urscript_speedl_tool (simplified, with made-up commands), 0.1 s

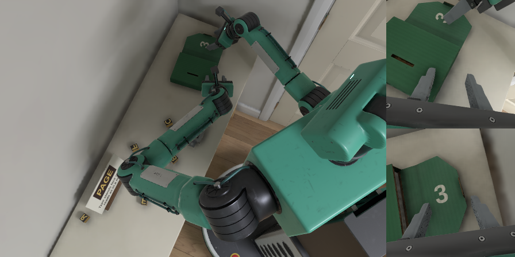R 81 1382 811, -51 84 19, 41 4 91, 66. L 84 1374 638, -2 68 73, 100 3 0, 51. Base. Camera 1419, 0 95 30, 100 0 0

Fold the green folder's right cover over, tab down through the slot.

right: speedl(in_tool([0.000, 0.000, 0.000, 0.00, 0.00, 0.00]), a=5)
right: rq_move(102)
left: speedl(in_tool([0.000, 0.000, 0.000, 0.00, 0.00, 0.00]), a=5)
left: rq_move(138)
set_base([0.000, 0.000, 0.00])
